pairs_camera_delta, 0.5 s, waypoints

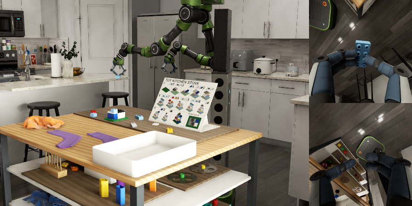R 123 -245 3097, 0 98 17, 94 -6 33, 21, tips 0 -19 129, 12 18 131, -12 18 131. L -296 -226 3064, -1 98 18, -100 -2 6, 14, tips 0 16 130, 12 -15 131, -12 -15 131. Base. Camera 1410, 0 -98 -18

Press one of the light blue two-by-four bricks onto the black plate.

R: position x=+0 y=+0 z=+0 rotation rx=+0.0 ry=+0.0 rz=-0.1 grip=-1 thumb thumb_x=+0 thumb_y=+0 thumb_z=+0 index index_x=+0 index_y=+0 index_z=+0 middle middle_x=+0 middle_y=+0 middle_z=+0 | L: position x=+15 y=+47 z=-138 rotation rx=+0.2 ry=-28.9 rz=-5.1 grip=-14 thumb thumb_x=+0 thumb_y=-8 thumb_z=-4 index index_x=+0 index_y=+6 index_z=-3 middle middle_x=+0 middle_y=+6 middle_z=-3 | base forward=+0 left=+0 turn_left=+0.0
